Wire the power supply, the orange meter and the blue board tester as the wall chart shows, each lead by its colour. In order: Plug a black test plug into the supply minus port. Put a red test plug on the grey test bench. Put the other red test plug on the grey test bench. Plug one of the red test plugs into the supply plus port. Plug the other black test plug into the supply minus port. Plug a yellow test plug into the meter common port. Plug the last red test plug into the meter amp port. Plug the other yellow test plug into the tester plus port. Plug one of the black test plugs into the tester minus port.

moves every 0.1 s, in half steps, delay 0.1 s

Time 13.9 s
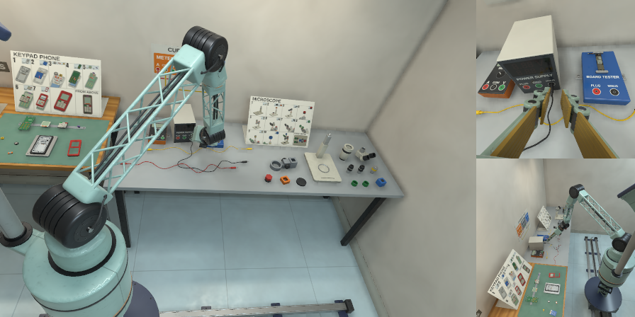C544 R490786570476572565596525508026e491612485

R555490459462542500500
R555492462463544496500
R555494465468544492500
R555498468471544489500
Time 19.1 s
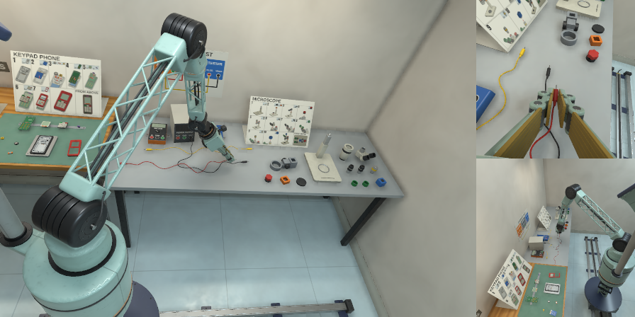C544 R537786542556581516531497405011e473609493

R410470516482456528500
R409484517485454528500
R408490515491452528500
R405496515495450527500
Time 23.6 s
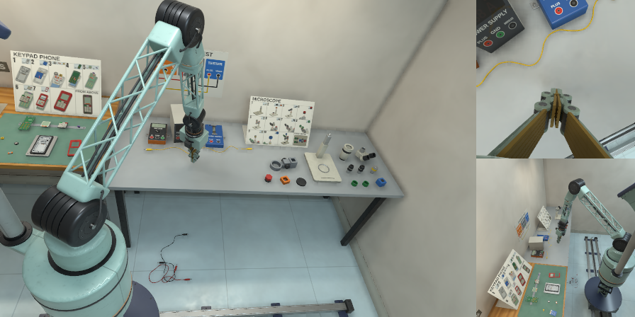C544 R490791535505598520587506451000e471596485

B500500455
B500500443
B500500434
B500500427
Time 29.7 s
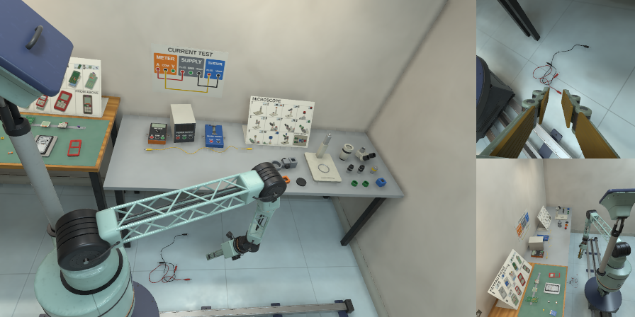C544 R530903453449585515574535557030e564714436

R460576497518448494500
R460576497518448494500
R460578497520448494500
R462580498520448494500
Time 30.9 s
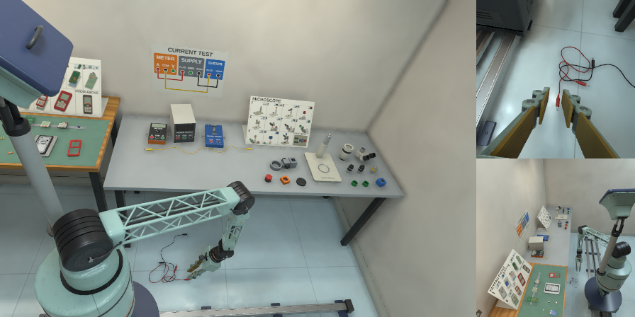C544 R505959451449585492486501599030e545769455

R496528501503502497500
R500514502
hold
hold
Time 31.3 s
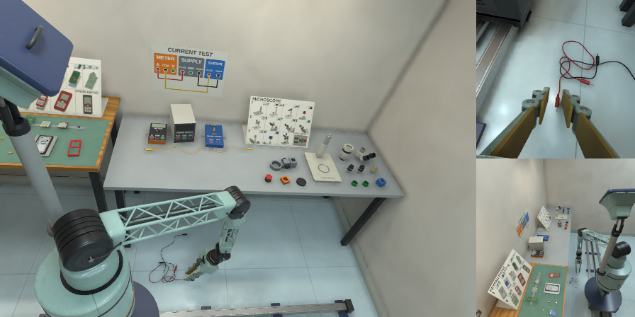C544 R503966451449586493486500599030e542776455

R500500498500500498500
R500500500
R500502502
R497514505
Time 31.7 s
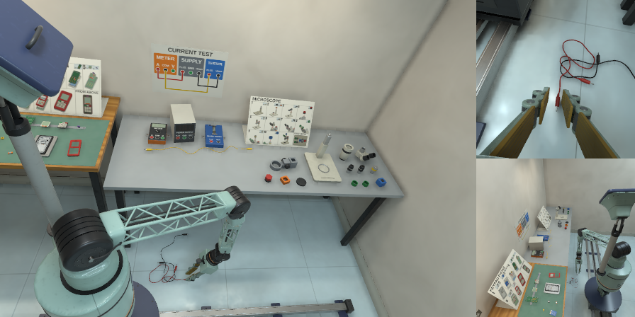C544 R503967451450586493486500599030e542775455

R492532507
R490552508
R492562510500500498500
R494556507
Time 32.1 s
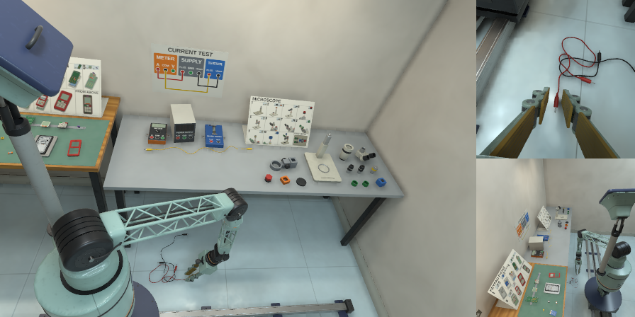C544 R502973453450586492486500599030e539782455

R499540506
R502522502
hold
hold
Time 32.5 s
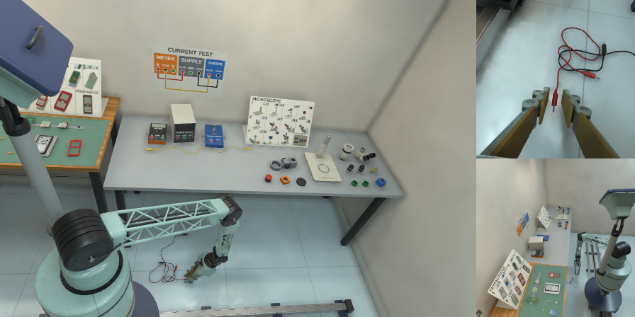C544 R501981454450586492485501599030e535791454

hold
hold
R498504500
R498508500
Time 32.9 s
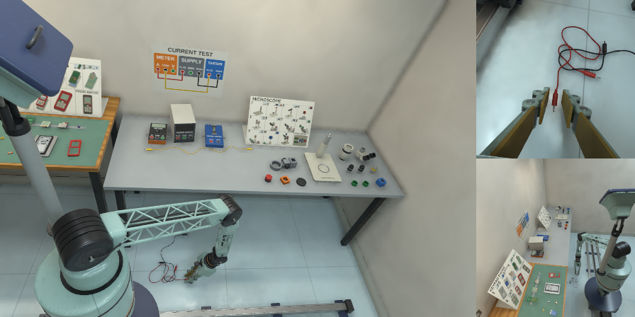C544 R501982454451587493486500599030e536790454

R500500500
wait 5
R498500500500500500470
hold
hold
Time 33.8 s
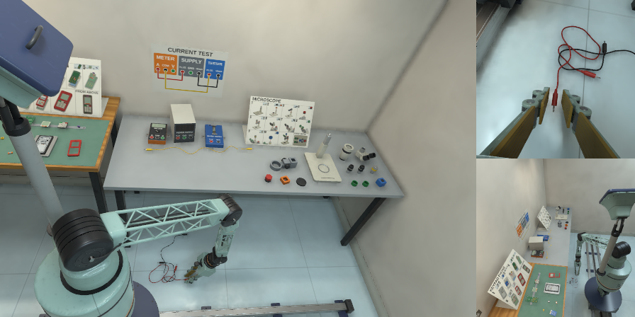C544 R501982454451587493486500599030e536791454

hold
hold
hold
hold
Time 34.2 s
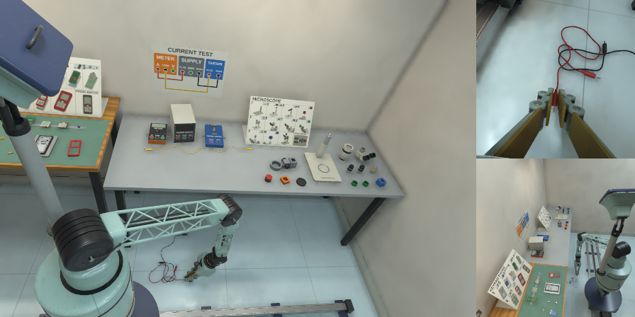C544 R501982454451587493486500599011e536791454

hold
R500492500
R500480500500498502500
R498458500497498503500
R498438500497498505500
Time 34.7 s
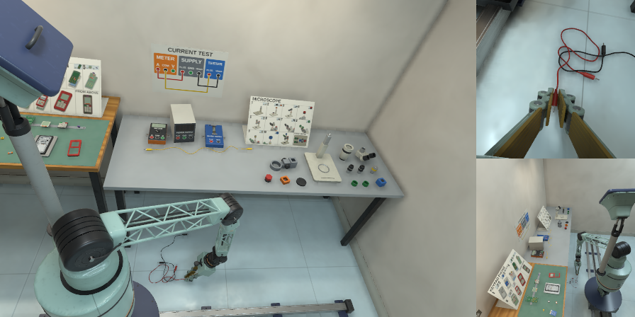C544 R501979453451587493485500599011e536789455

R498414500497496505500
R496400499496494507500
R496390499494494509500
R496388499494494511500
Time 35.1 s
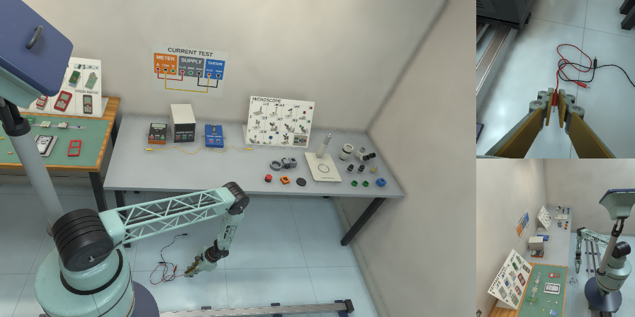C544 R501961453450586491483501599011e541773459

R498386500494494511500
R498386502494494509500
R498384502496494509500
R500384502496492507500
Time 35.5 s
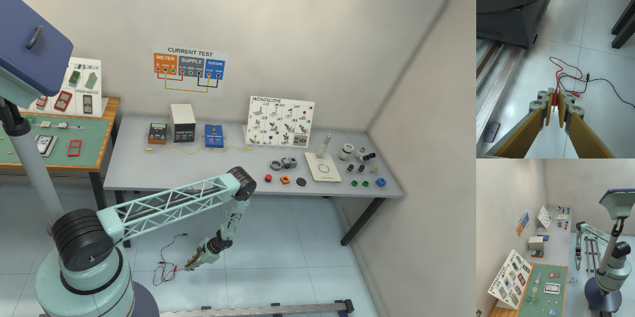C544 R500938453448584487480502598011e544751463

R502386500496492507500
R502386500496494507500
R502386500496494507500
R502386502497494505500
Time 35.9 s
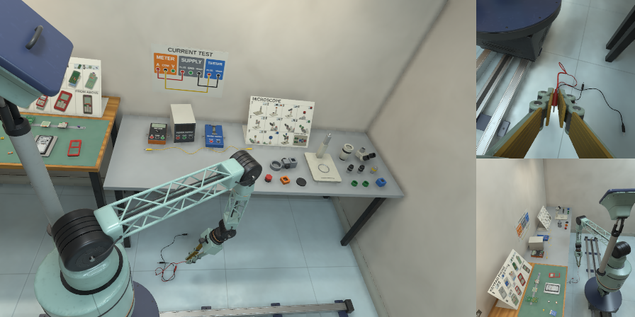C544 R500914453447583485476502597011e545728466

R502384502497494503500
R502384502499492504500
R502384502499492504500
R502386502499492504500
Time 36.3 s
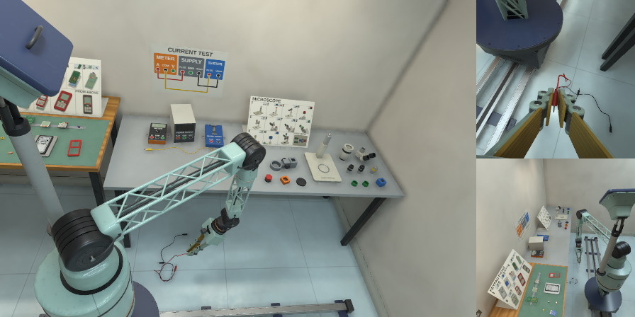C544 R501890453448584483471501596011e544704466

R502386500500494502500
R504386501500492502500
R503384503502492500500
R503384503502492500500
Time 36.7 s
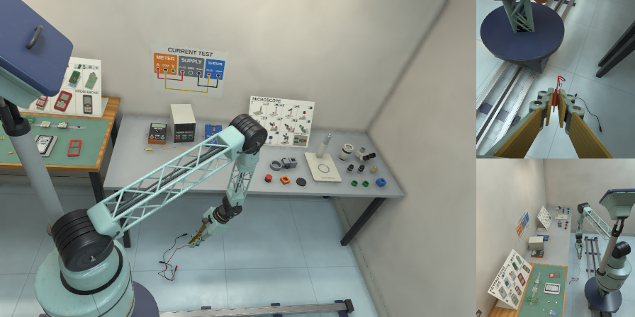C544 R502866453450585482467500594011e539680464

R504386501502494498500
R506386501502494498500
R505384503503492497500
R503384503503492497500
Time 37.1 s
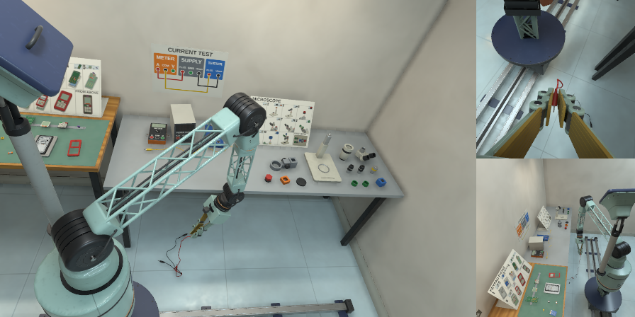C544 R502845453454587483463498593011e531654459

R504384501503492497500
R506386501505492495500
R506384501506492493500
R503384503506492493500
